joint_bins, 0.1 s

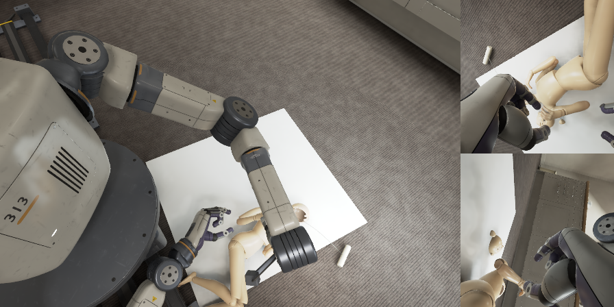R joints 23 29 -79 108 -29 -14 -8, 394 110 150, 82 41 -40, -37 91 18, 21, tips 15 21 124, 15 72 126, 6 43 74, -10 40 66, -21 39 60. L joints 59 15 -71 80 46 -111 19, 507 113 194, -46 63 -63, -66 24 72, 16, tips 15 -25 124, 15 -68 125, 6 -43 74, -10 -40 66, -21 -39 60. Torso joints 50. Base. Camera 428 -81 908, -9 47 -88, 97 24 3

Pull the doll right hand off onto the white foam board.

130 129 126 130 129 126 129 57 128 128 128 128 128 128 128 128 128 128 128 128 128 128 128 129 128 128 129 129 127 128 42 128 128 128 128 128 128 128 128 128 128 128 128 128 128 128 121 128 128 128
